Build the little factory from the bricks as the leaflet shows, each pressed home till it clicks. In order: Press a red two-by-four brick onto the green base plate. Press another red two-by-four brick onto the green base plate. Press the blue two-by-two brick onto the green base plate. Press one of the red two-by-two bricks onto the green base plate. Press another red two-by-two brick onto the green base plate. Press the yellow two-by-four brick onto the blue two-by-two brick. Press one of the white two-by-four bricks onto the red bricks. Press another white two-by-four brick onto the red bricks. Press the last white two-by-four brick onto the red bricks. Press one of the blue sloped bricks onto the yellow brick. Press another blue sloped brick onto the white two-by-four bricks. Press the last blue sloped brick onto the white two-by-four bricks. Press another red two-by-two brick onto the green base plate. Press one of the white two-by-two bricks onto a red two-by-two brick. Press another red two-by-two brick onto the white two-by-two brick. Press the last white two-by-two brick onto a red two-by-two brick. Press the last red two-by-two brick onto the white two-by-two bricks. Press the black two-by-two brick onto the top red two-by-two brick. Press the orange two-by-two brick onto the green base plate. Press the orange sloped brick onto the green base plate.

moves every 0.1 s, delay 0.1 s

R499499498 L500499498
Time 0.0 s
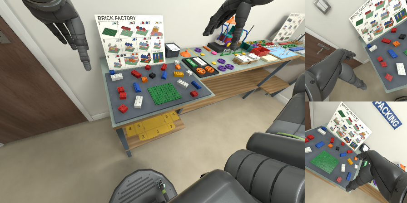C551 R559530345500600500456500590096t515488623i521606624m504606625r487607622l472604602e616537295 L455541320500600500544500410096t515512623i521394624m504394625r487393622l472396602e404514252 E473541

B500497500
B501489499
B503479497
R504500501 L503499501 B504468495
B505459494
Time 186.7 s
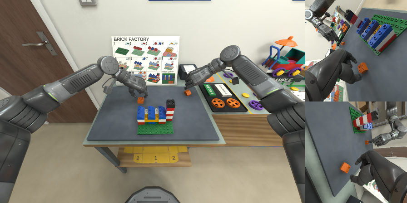C546 R554592367484586548412509454024t515520624i515574625m506543574r490541566l478539560e602562286 L482597351502597526400500508023t515480624i515426625m507457574r490460566l479461559e403560290 E500534

L499507499t500498500i500503500
L500503499t500492500i500505500
L500502499t500491500i500505500
Lt500496500i500505500
Lt500501500i500501500
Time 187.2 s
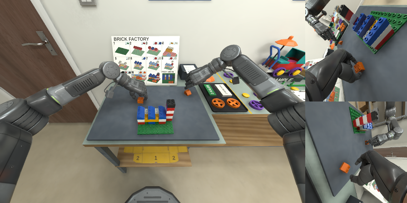C546 R554591367484586548412509454024t515520624i515574625m506543574r490541566l478539560e602562286 L482601351502597526400500509016t515475624i515430625m507457574r490460566l479461559e403563289 E500534

Lt501496499i501506499m500500499r500500499
L500497499t502490497i502511497m500500497r500500497l500500498
L499492499t502486496i502514496l501500497
L500486497t501487497m500500497r500500497
L504479490500499500500t501486497m500500497r500500497l501499497
L510473479500498500500i502513497m500500497r500500497
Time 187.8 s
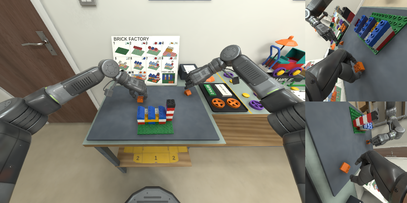C546 R554592367484586548412509454024t515520624i515574625m506543574r490541566l478539560e602562286 L482598350502597526400500509014t515474624i515432625m507457571r490460563l479461556e403562289 E500534

L520465460500497500500m500500497r500500497l500500498
L528460444500496500500m500500497r500500497l500500498e494476497
L532461435500496500500e498473499
L533466434500496500500m500500497r500499497l500499498e504473502
L533480434499496500500e510481505
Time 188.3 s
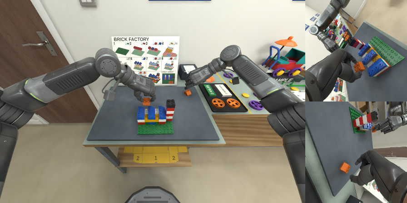C546 R554592367484586548412509454024t515520624i515574625m506543574r490541566l478539560e602562286 L494582328501596527400500503014t515473624i516432625m507457566r491460559l479460553e400552289 E500534

L531493438499496500500e514486507
L524509451499497500500m500499498r499499499l500499499e511494506
L516520467
L508526484499499499500
L502527493m500499499r500498499
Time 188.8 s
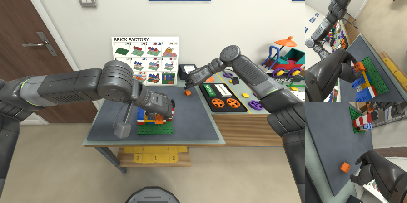C546 R554592367484586548412509454024t515520624i515574625m506543574r490541566l478539560e602562287 L506584305499596526400499498014t515473624i516432625m507456563r490459556l478459551e405547291 E500534

L499522499
L499516499
L499510499
L499506499
hold
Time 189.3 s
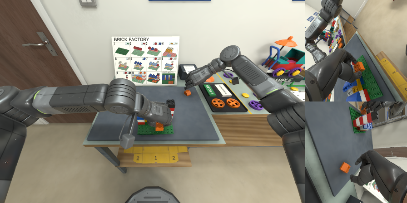C546 R554592367484586548412509454024t515520624i515574625m506543574r490541566l478539560e602562287 L506593304500597526400500498015t515473624i516432625m507455562r490457556l478459551e405553291 E500534

hold
hold
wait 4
L500504500
L501509501
L501513500
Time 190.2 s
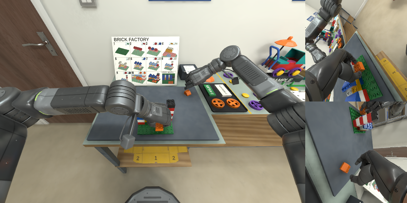C546 R554592367484586548412509454024t515520624i515574625m506543574r490541566l478539560e602562287 L506594305500597526400500498015t515473624i516432625m507455562r490457556l478459551e405554291 E500534

L500512500
L499510499
L499508499
hold
hold
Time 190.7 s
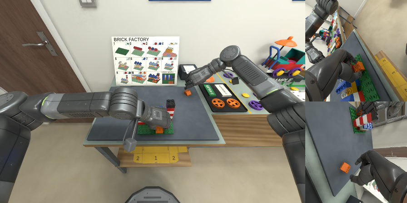C546 R554592367484586548412509454024t515520624i515574625m506543574r490541566l478539560e602562287 L506600305500597526400500498015t515473624i516432625m507455562r490457556l478459551e405557291 E500534

hold
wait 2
L499503499t502479494i502521493m500500501r500500501
L499506499t503472490i504529489
L499508499t504471489
L499510499t504470489i505529489r500500499
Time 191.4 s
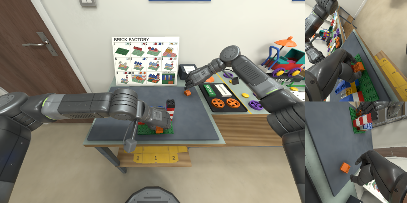C546 R554592367484586548412509454024t515520624i515574625m506543574r490541566l478539560e602562287 L507600305500597526400500498014t514473624i515433625m507455563r490457557l478459551e405558292 E500534

hold
hold
hold
R499509500500499501500 L499504499
R499518500 L499501499t503478493i504523493
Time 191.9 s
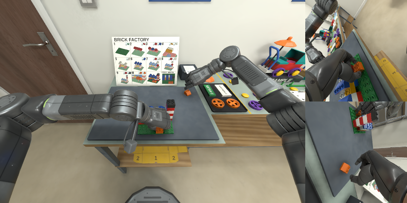C546 R554592368484586548412509454024t515520624i515574625m506543574r490541566l478539560e602562287 L507601305500596526400501498014t514472624i515432625m507455563r490457556l478459551e405558292 E500534

R499523499 L499500500t501492498i501508498
R499519499 L499499499t500501500i500499500
R499513498 L499498499t500501500
R500507499t500502500i500498500 L499497499t500502500i500499500
R500503499t500508500i500492500 L499492499t500502500i500499500
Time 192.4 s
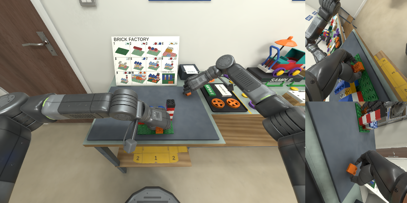C546 R553601367483586548412508453024t515520624i515574625m506543574r490541566l478539560e601567286 L506600304500597526400500498017t515475624i515430625m507455563r490457556l478459551e405558291 E500534

R500502499t500501500i500498500 L498487499t500505500i500496500m500501502r500501501l500501501
Rt500506499i501494499m500500499r500500499l500500499 L490479498499497500500t500505500i500495500m500501505r500501502l501502503e492485496
Rt500501500i500497500m499500500r500499500 L478472497497492500500i500497500m500502507r500502506l500502505
R499498499t501507499i501492499m500500498r500500499 L460465494494485499500i501500500m500501507r500501504
R499496499t501511498i501487497m500500497r500500497l501500497 L444461491491480498500t500504500i500498500m500500506r500503504
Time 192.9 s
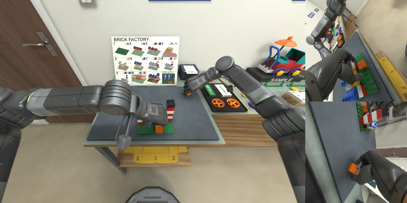C546 R553602367483586548412508453017t515524624i515569625m506543574r490540565l478539559e601567286 L501592304498597523400500491024t514480624i515425625m507457569r490459560l478461555e402553290 E500534

R499492499t501513497i502486496m500500497 L434456491490476498500t500506500i500495500r500502503l501500502
R498486497t501514497i502486496m500500497r500500497 L431454491490475497500r500501503
R494479491500496499500m500500497r500500497l501501498 L433454490490476497500l501500502e454484446
R489473481500491499500m500500497l501501498e504488500 L436456490490477496500l500500502
R480465466500484500500m500500497r500500497l500501498e506487498 L450461492492482497500r500499501
